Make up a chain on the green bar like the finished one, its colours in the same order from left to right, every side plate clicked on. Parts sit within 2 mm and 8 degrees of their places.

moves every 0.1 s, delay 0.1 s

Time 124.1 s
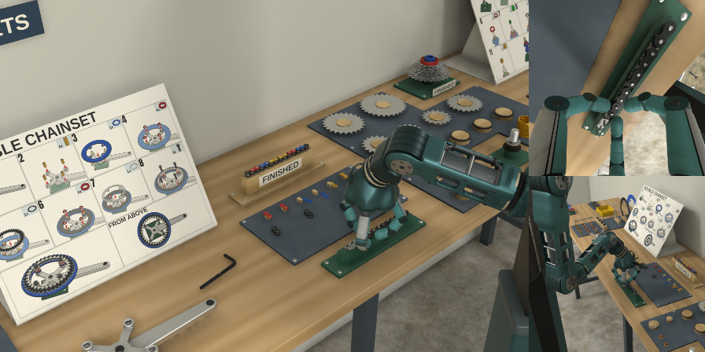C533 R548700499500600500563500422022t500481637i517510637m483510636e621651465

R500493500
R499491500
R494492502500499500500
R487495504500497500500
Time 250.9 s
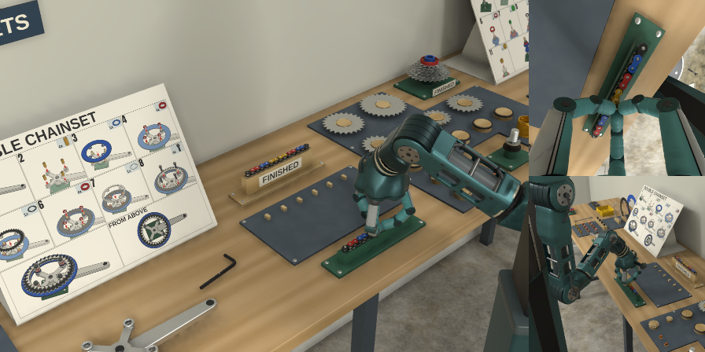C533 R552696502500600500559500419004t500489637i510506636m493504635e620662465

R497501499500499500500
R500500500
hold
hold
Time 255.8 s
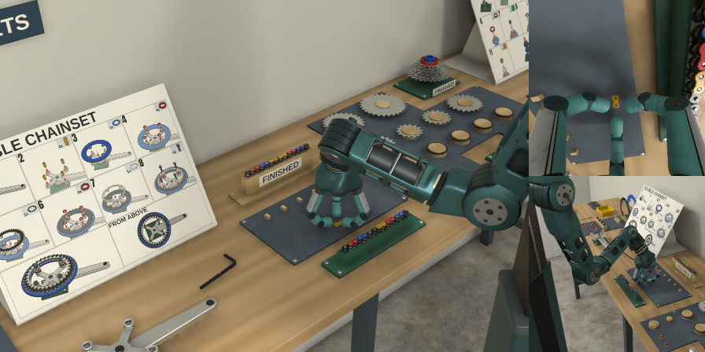C533 R535704518500600500498500400023t500480636i517510636m483510636e594659476

R502496501500470500500
R502499501500472500500
R501499501500479501500
R501500501500490501500
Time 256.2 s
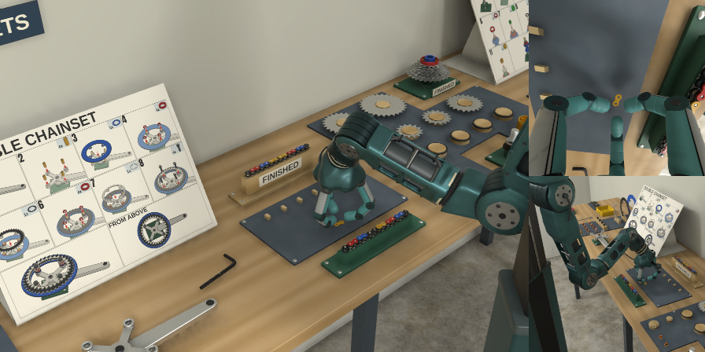C533 R535702519500600500540500408023t500480636i517510636m483510636e600660475

R500500500500497500500
hold
R500500500
hold
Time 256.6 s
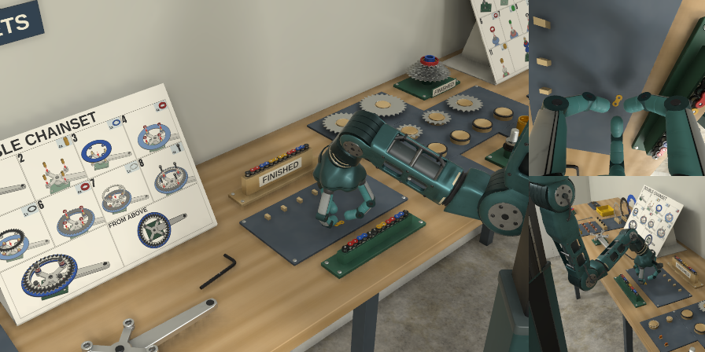C533 R535702519500600500543500410023t500480636i517510636m483510636e600661475

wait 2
R501504500500497500500
R501507501500495500500
R502509501500496500500
R502509501500497500500
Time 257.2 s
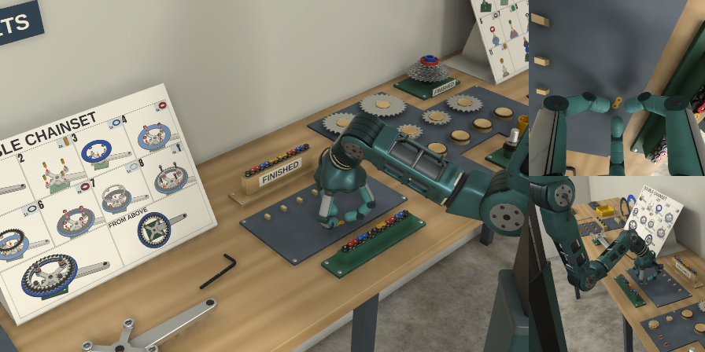C533 R535704519500600500547500412023t500480636i517510636m483510636e601661474

R501507500
R500504500
hold
hold
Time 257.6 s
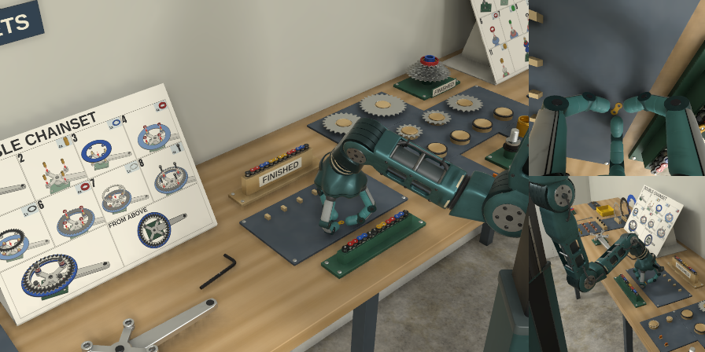C533 R536707519500600500548500412023t500480636i517510636m483510636e602661474

R500500501t500500501
Ri500500501m499500501
hold
R500501500t500500501
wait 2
R500501500
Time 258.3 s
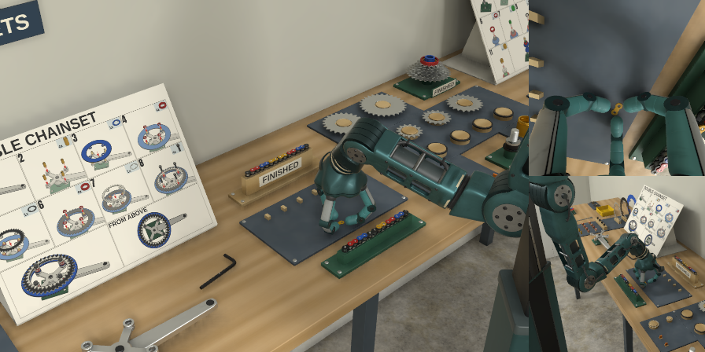C533 R536706520500600500548500412023t500481637i517510637m483510637e602661474

R500500499
hold
hold
R500501499
Rt500499500
R500502500
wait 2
Rt500502500i498499500m502499500
Rt500505500i496497500m504497500
hold
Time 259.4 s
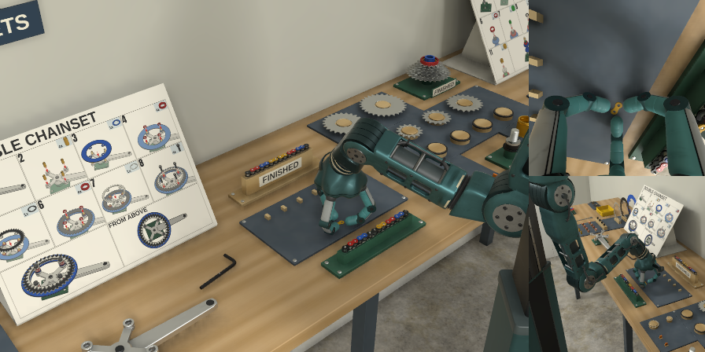C533 R536706519500600500548500412021t500481636i516509636m483510636e602661474

R500501500t500504500i496498500m504498500
Rt500504500i496498500m504498500
Rt500504500i496498500m504498500
Rt500501500i498499500m502499500
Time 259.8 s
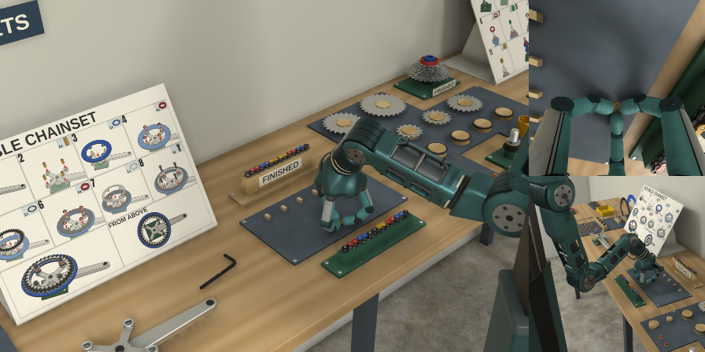C533 R536706519500600500548500412011t500486636i512507636m488507636e602661474

Ri498499498m502499498
Rt500500498
hold
hold
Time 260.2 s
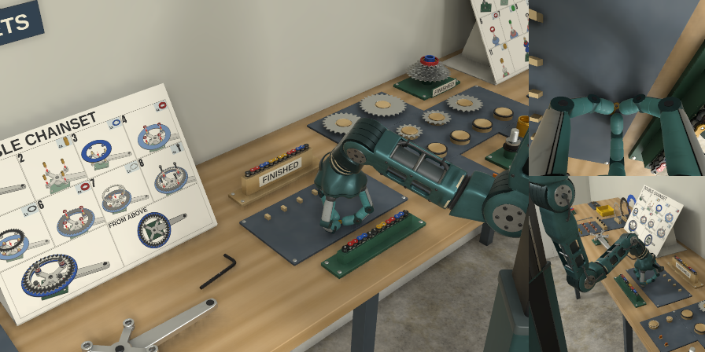C533 R536707519500600500548500412011t500486636i511506636m488507636e602661474

hold
R500499500
R500496500
R503490497500498500500
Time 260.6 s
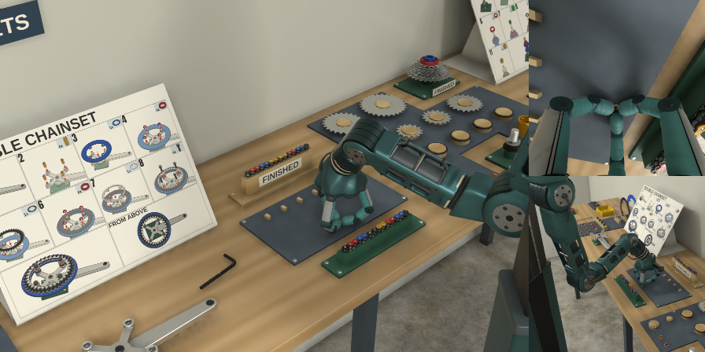C533 R536706519500600500548500412009t500486635i510506635m489506635e602661474

R507485492500496500500
R515481482500492500500t500504501i497498501m503498501
R523480472500487500500
R526485468500485500500t500499501i501501501
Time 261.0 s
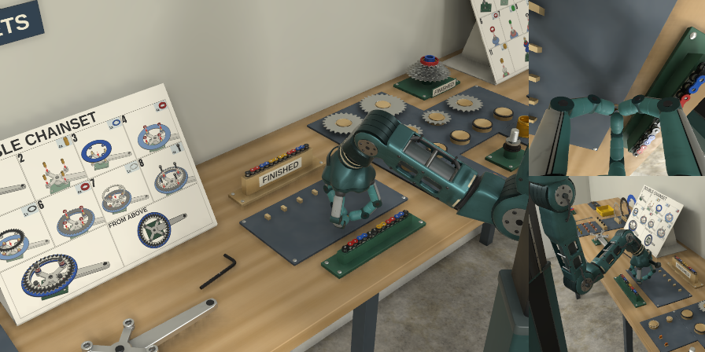C533 R540700514500600500556500417007t500487636i510506636m490506636e605662472

R526491469500485500500t500501498i499499498m501500498
R519497478500489500500m500500498
R510501487499494500500t500503499i497499499m501499499
R503502495t500502500
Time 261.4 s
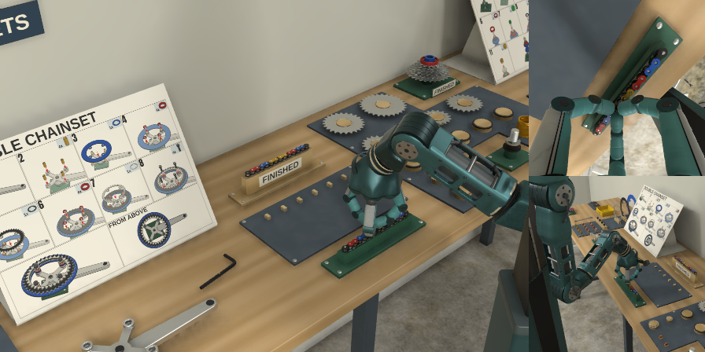C533 R550696503500600501571501429006t500487636i509505635m491505635e618662466

hold
R500501500
hold
hold
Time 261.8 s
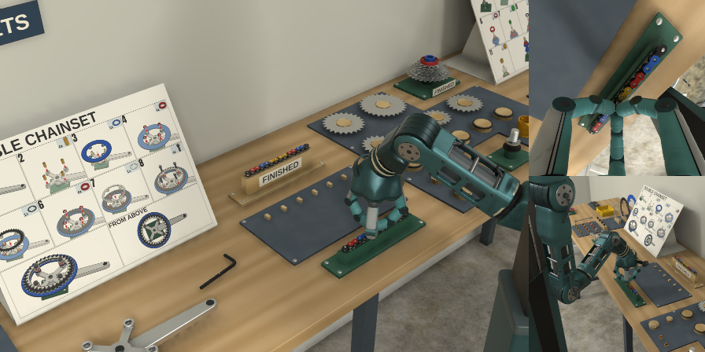C533 R550697502500600500571500430004t500488636i507504635m491505636e620662465

hold
hold
R500499500
R500497500
R500496500
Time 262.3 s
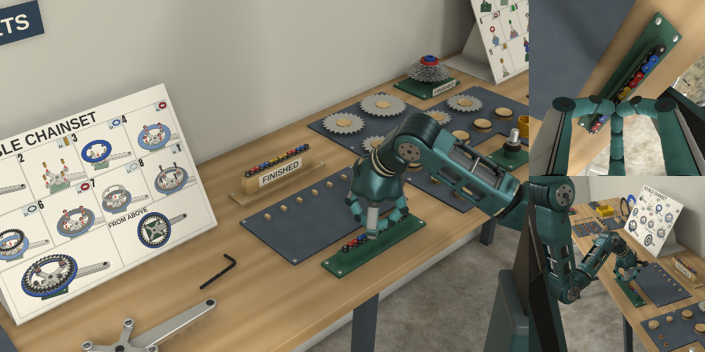C533 R551696502500600500571500430004t500488636i507504635m491505636e620662465

R500495501
R497496503500502500500
R494498507500505500500
R487500514500512500500
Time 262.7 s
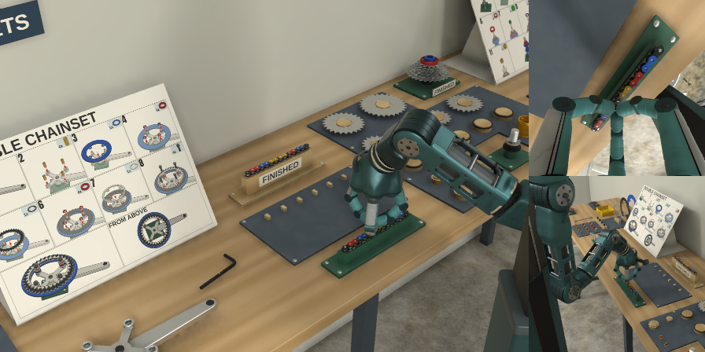C533 R550695503500600500569500428004t500488636i507504635m491505636e619662466

R481500521500520500500
R472499530500528500500
R466500537500534499500m503500498
R462501541501537499500
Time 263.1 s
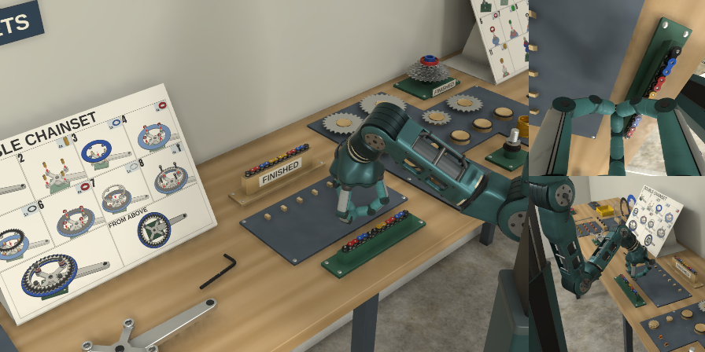C533 R540695513500600499542499409004t500488636i507504635m491505636e607662471

R461502542501539500500
R464505539501537500500m503500498
R469508535501532500500m503500498
R476511526501525500500m503500498
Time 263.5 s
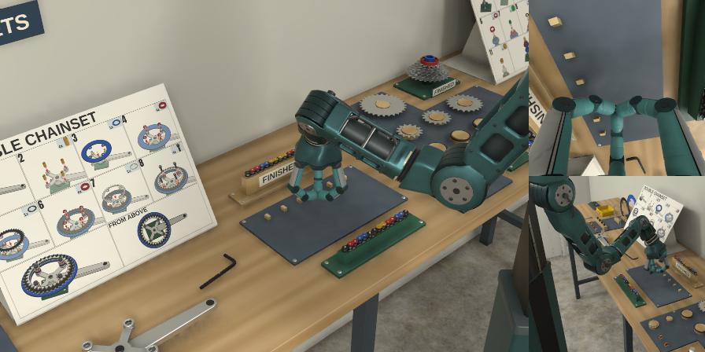C533 R523697532501600500483500401004t500488636i507504635m491505636e577651486

R483513518500518501500m503500499
R491514510500510501500m503500499
R497514504500504500500m503500499
R500511500m503500498
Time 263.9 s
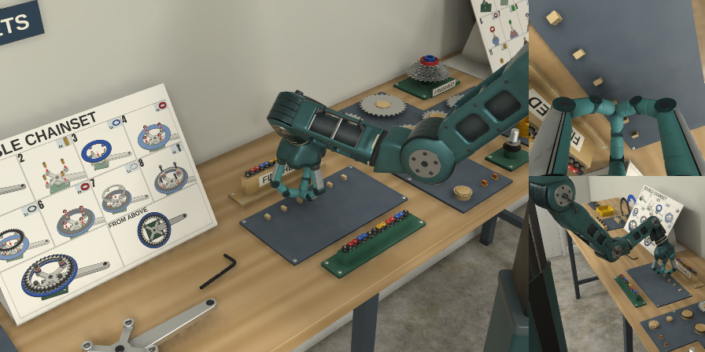C533 R517702537500600499466500406004t500488636i507504635m491505637e570645490

R500506500m503500498
R500503500m503500498
Rm502500499
Rm502500499
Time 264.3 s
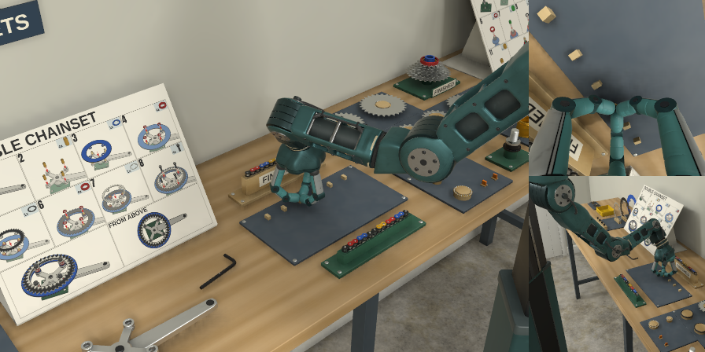C533 R517704537500600500465500406004t500488637i507504635m491505636e570645491

Rm502500499
Rm502500499
Rm502500499
Rm502500499
Rm502500499
Rm502500499
Rt500501500m501500500
R500501500t500499500m499500500
Rt500498500i501501500m499501500
Rt500497500i502501500m498501500
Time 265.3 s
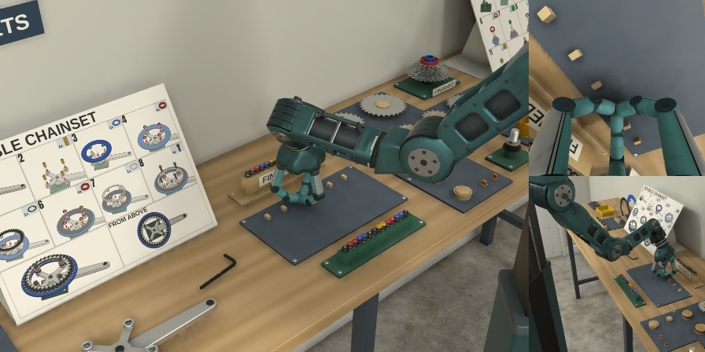C533 R517705537500600500466500406004t500488636i507504635m491505636e570645491

Rt500496500i503502500m497502500
Rt500493500i507504500m494503500
Rt500493501i508505501m494503500
Rt500496500
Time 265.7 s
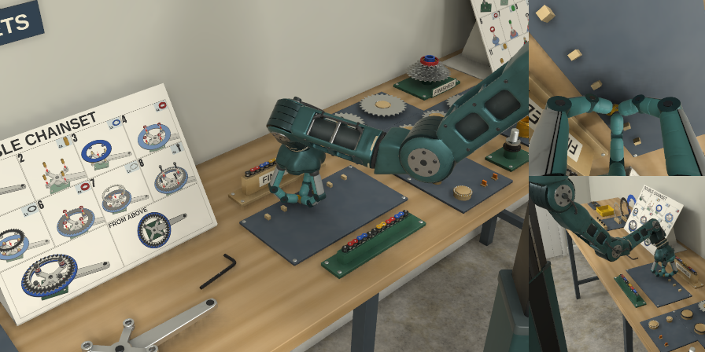C533 R517705537500600500466500406017t500481636i513507635m486508636e570645491

Rt500499500
hold
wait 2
R500498500
R500496500500501500500
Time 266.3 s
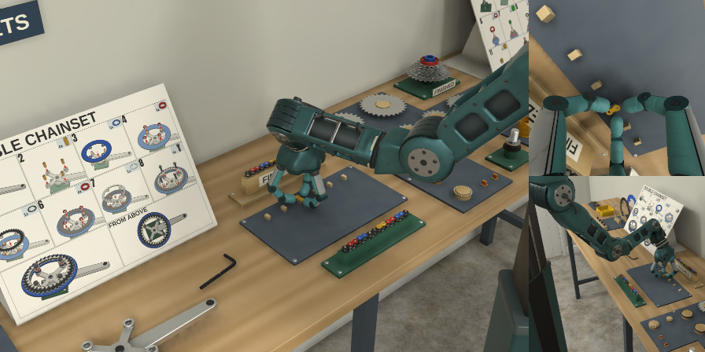C533 R517705537500600500466500406022t500480636i517510636m483510636e570645491

R500492500501504500500
R499489500501510500500
R498491501500520500500
R497495502499528500500
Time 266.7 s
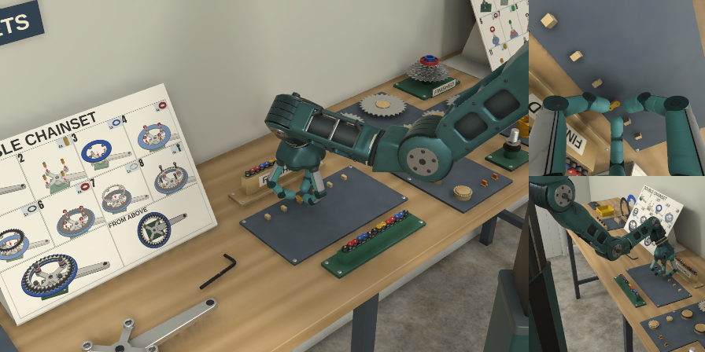C533 R517701537500600500456500410022t500480636i517510636m483510636e567643492

R497497502500529500500
R498499501500525500500
R499500500500515500500
R500499500500506500500
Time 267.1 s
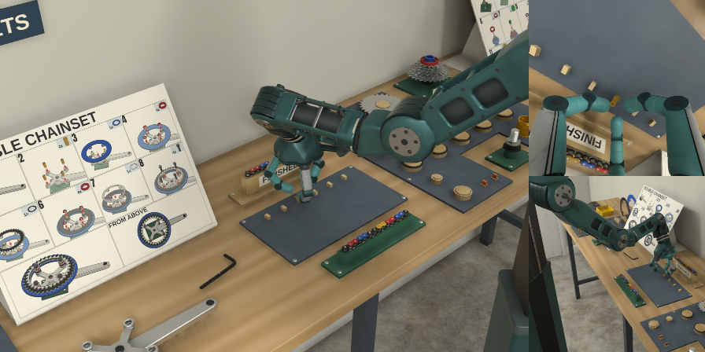C533 R516700538500600500427500432022t500480636i517510636m483510636e562637495

hold
R500500500
R500500500500500500500
hold
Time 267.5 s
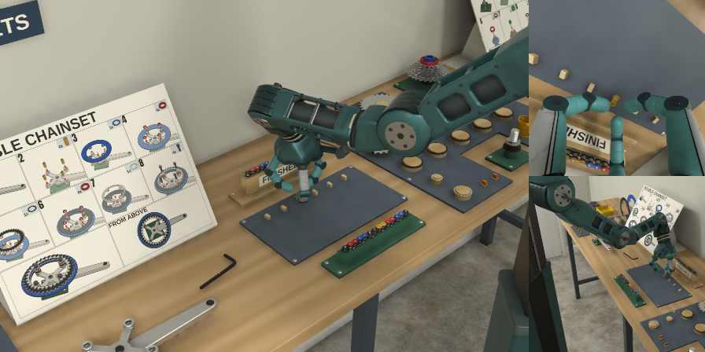C533 R516700538500600500423500436022t500480636i517510636m483510636e561635496

R500500500
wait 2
R500504500500497500500
R501507500500495500500
R501509500500495500500
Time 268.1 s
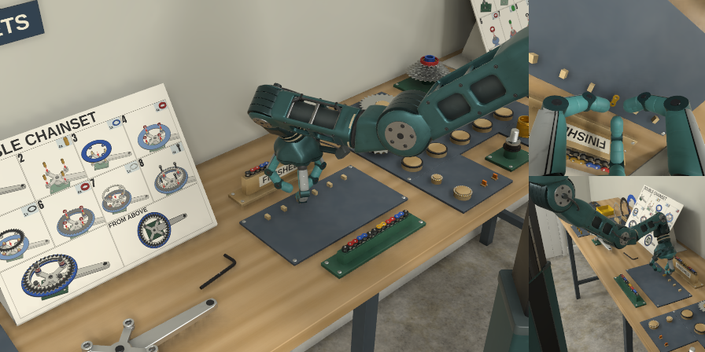C533 R516701538500600500424500435022t500480636i517510636m483510636e561636496

R500509500500497500500
R500507500500498500500
R500504500
hold
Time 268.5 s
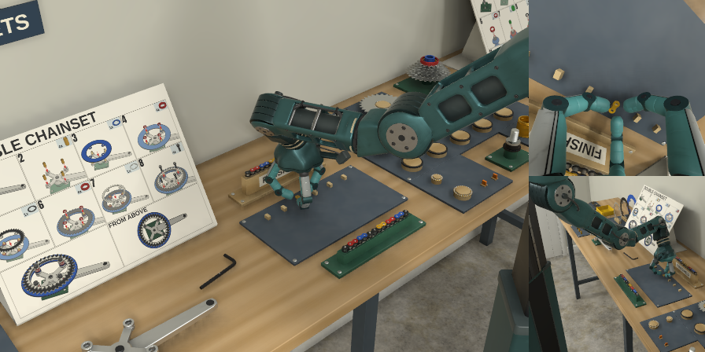C533 R516704538500600500428500431022t500480636i517510636m483510636e561636495

hold
hold
Rt500506500i496498500m504498500
hold
Rm504498500
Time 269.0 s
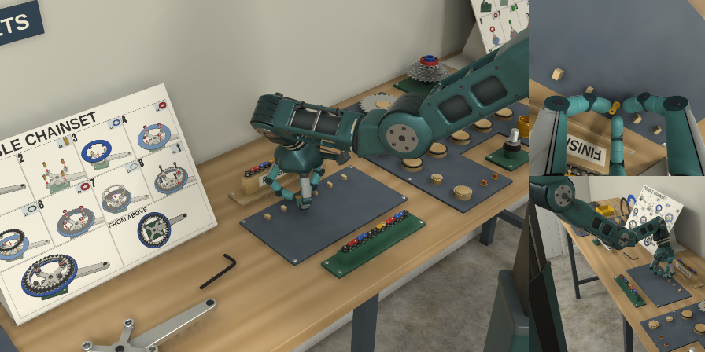C533 R516705538500600500428500431019t500483636i515509636m485509636e561636495

Rt500504500i496498500m504498500
Rt500504500i496498500m504498500
Rt500504500i496498500m504498500
Rt500499500i496498500m504498500
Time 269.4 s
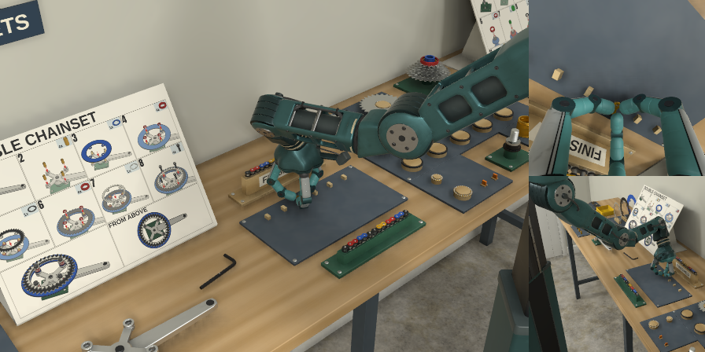C533 R516705538500600500428500431009t500488637i511506636m489506636e561636495

Rt500501499i498499499m502499499
hold
Ri500500499
Ri500500499m500500499
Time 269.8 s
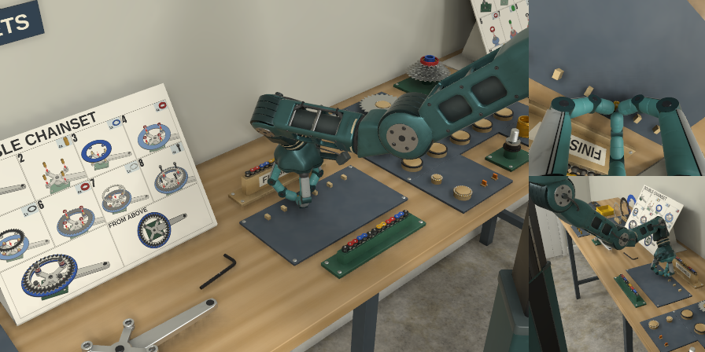C533 R516705538500600500428500431007t500487636i510506637m490506637e561636495

hold
hold
R500499500
R500496500
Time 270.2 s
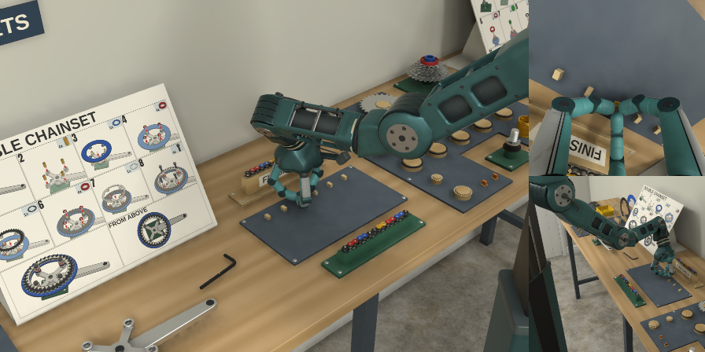C533 R516705538500600500428500431008t500487636i510506636m490506636e561636495

R501492499500498500500
R504489496500495500500
R510488488500487500500
R517488481500478500500
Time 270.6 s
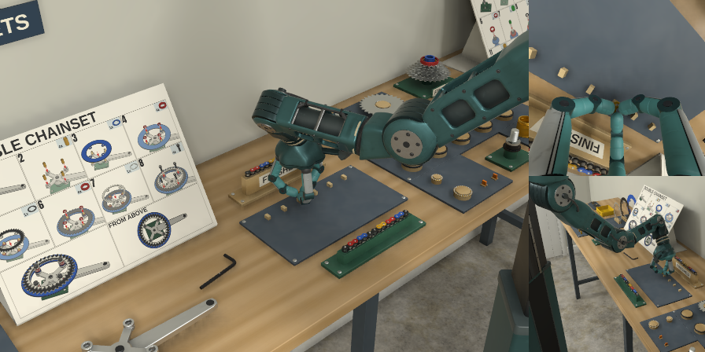C533 R518700536500600500435500424008t500487636i510506636m490506636e566641492

R525490473500470500500
R530492468500464500500
R535494462500456500500
R539496458500450499500
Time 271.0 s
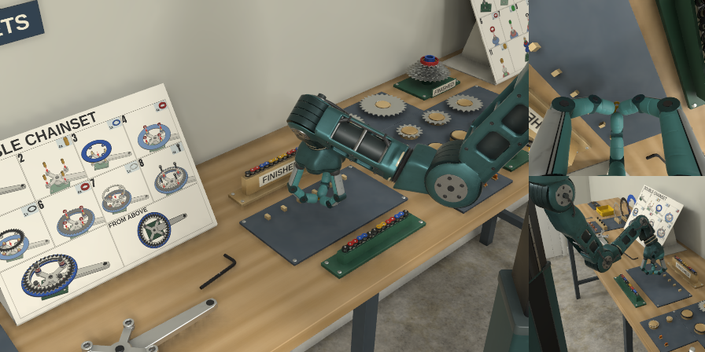C533 R530697523499600500482500402008t500487636i510506636m490506636e586656480

R540498457500450499500
R537500459500453500500
R530501467499461500500
R523501475499470500500
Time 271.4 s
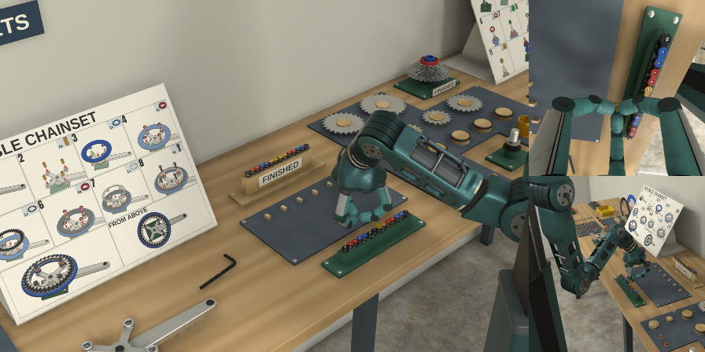C533 R545696507500600501542501409008t500487636i510506636m490506636e607662470

R514502484499481500500
R507502492500490500500
hold
R500501499499499500500
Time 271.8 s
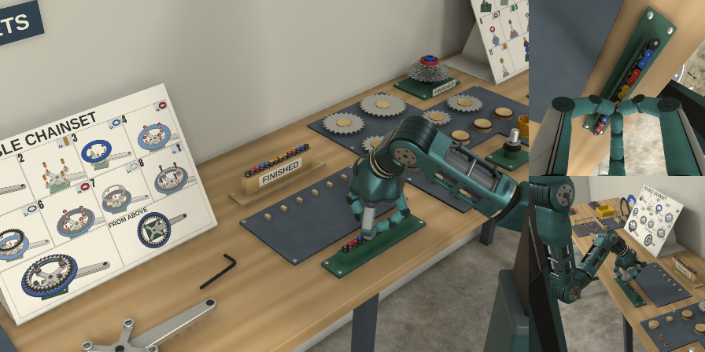C533 R550697501500600501563501423008t500487636i510506636m490506636e619662466

hold
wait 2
R501501501
hold
R500502500
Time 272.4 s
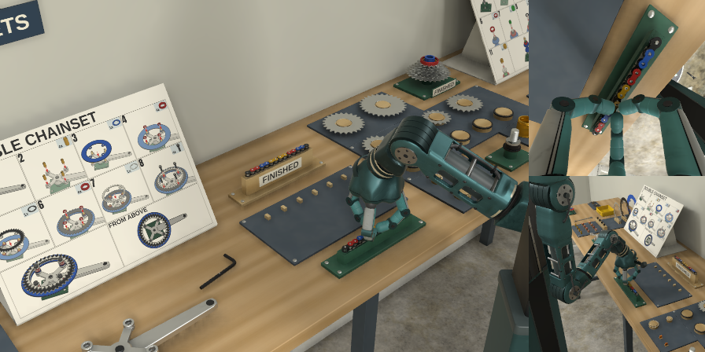C533 R550697501500600500564500423008t500487636i510506636m490506636e619662466

R500502499
R501502500
hold
R500501501
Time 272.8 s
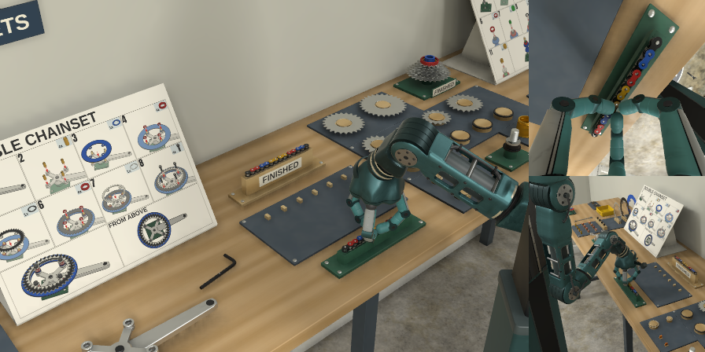C533 R550698502500600500564500423008t500487636i511506636m490506636e620662465

hold
hold
R499500499
hold
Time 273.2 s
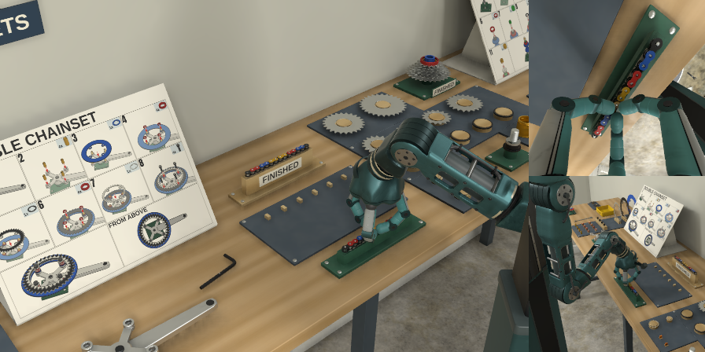C533 R550698502500600500564500423008t500488636i511506636m490506636e619662465

R500501500
hold
R501500500
hold
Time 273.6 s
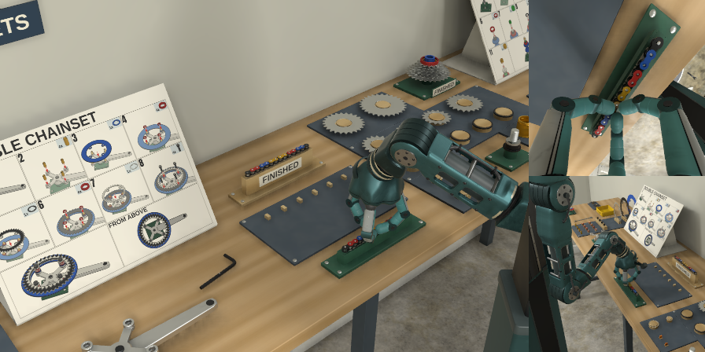C533 R550698502500600500564500423008t500488636i511506636m489506636e619662465

hold
hold
Rm500499499
Rt500501500m500499500
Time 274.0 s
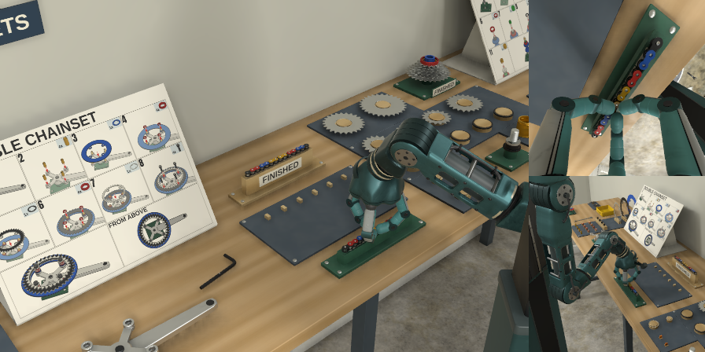C533 R550698502500600500564500423008t500488636i511506636m489506636e620662465

Rt500499500i501500500m499500500
Rt500498500i501501500m499501500
Rt500497500i502501500m498501500
Rt500497500i503502500m497502500
